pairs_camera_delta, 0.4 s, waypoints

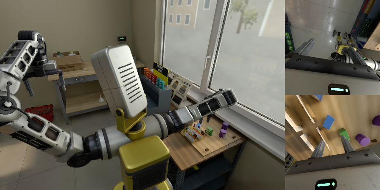R 480 206 1174, 0 84 54, 97 -13 20, 54. L -407 -20 651, 0 88 48, 91 -20 36, 110. Base. Camera 874, 0 -88 -48

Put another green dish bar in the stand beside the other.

R: position x=+52 y=+15 z=-1 rotation rx=-4.0 ry=-11.7 rz=-7.1 | L: position x=+0 y=+0 z=+0 rotation rx=+0.0 ry=+0.0 rz=+0.1 | base forward=+0 left=+0 turn_left=+0.0
